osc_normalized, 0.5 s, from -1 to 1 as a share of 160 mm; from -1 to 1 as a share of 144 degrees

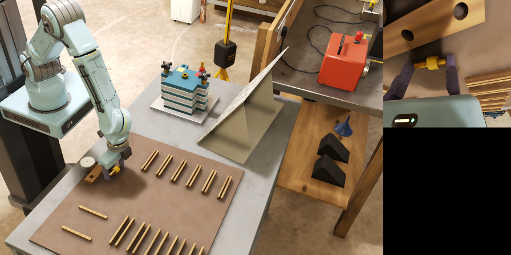R 497 -172 27, 0 0 -100, 15 99 0, 61. Base. Camera 1027 -869 962, -28 69 -66, 91 40 4

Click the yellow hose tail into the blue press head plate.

[0.002, 0.011, 0.413, 0.011, -0.002, 0.045, -0.69, 0.000, 0.000, 0.000]
